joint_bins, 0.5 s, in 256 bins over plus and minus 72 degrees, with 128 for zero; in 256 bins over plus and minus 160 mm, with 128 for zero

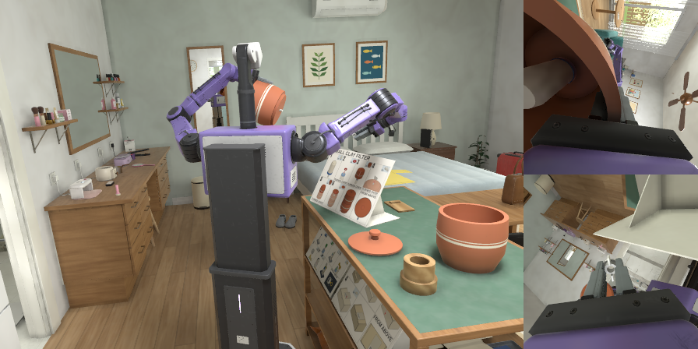R joints 152 53 5 74 41 -98 -119, 536 -380 337, 17 85 -50, -74 -22 -63, 20. L joints 114 42 108 87 -12 -75 -103, 468 22 595, 1 -94 -33, -1 -33 94, 14. Torso joints 822. Base. Camera -1206 -437 601, 92 29 -25, 29 -96 -6

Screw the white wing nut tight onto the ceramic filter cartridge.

131 129 142 148 143 143 119 0 128 128 128 128 128 128 128 0 128 128 128 128
